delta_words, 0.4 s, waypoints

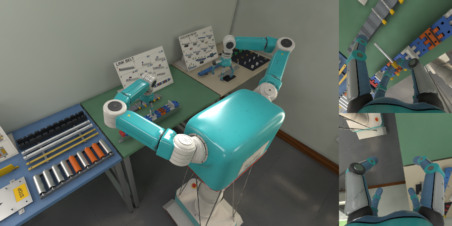R 359 703 1090, 2 100 0, 28 -1 96, 96, tips 0 -55 123, 55 0 123, 0 54 123, -55 0 123. L -128 802 884, -15 98 17, 75 0 66, 7, tips 0 11 123, 77 0 121, 0 -10 123, -76 0 122. Base. Camera 951, 2 70 72, 100 -2 0

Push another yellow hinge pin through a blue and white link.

R up 1 tipaway 0 open 1t500500500i500500500m500499500 L right 60 down 10 near 60 tipaway 0 close 7t500486492i500500500m500519488r499500499 B499500500
